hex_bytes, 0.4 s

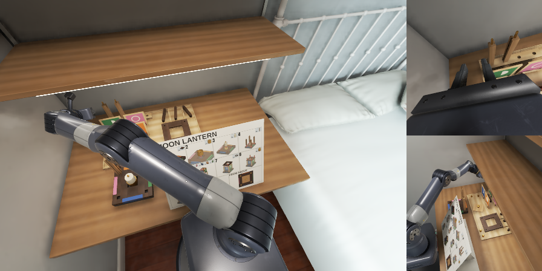R -533 562 554, -20 59 78, 96 -3 27, 34. Base. Camera 735, 0 80 60, 100 0 0

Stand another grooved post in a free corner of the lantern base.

82A8D084A82C7E780AAFF800800800
